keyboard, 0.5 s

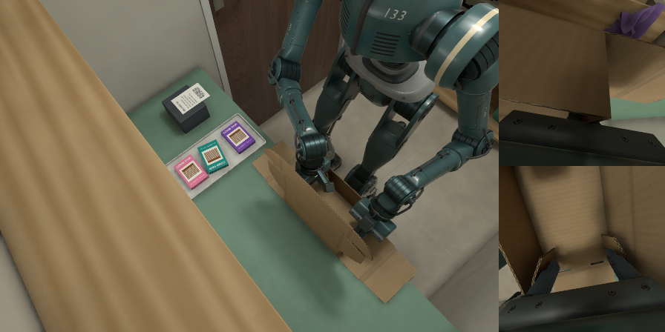R 72 1015 405, -2 99 -16, -76 -12 -64, 87. L 180 1024 249, -50 76 -41, 63 0 -78, 2. Base. Camera 1060, -9 90 44, 99 10 0

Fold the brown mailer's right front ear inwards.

R> d8 s9 i3 z15 L> x2
